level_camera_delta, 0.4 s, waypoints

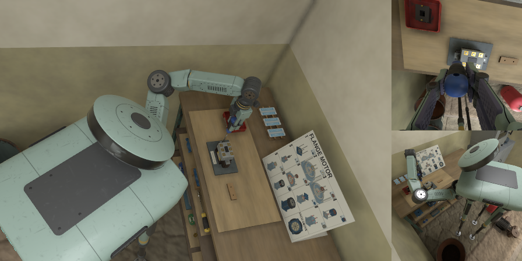R 378 1097 749, 0 100 0, 35 0 -94, 31. Base. Camera 1341, 16 83 53, 98 -19 0

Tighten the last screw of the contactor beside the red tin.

R501503498500560500491 B500500500
